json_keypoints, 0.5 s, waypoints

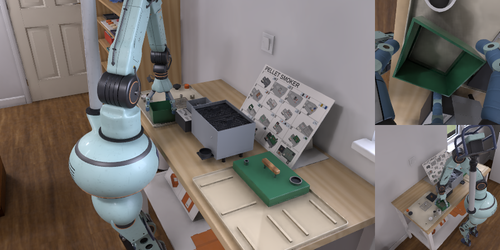R 247 267 66, 0 0 -100, 99 -15 0, 131, tips 0 -73 147, 64 37 146, -63 36 147. Base. Camera -236 -1088 786, 36 79 -50, 91 -41 -1
{"arm": {"points": [246.3, 266.4, 186.4, 172.2, 277.8, 66.2, 321.3, 256.0, 66.7], "thumb": [0.0, -73.4, 146.6], "index": [63.8, 36.9, 146.4], "middle": [-63.2, 36.4, 147.0]}, "base": [0.0, 0.0, 0.000]}

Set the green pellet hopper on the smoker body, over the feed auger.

{"arm": {"points": [246.2, 266.4, 186.5, 179.2, 276.8, 66.3, 314.1, 257.0, 66.7], "thumb": [0.0, -70.4, 146.7], "index": [57.4, 32.9, 147.3], "middle": [-52.7, 30.6, 146.4]}, "base": [0.4, -0.4, 0.000]}
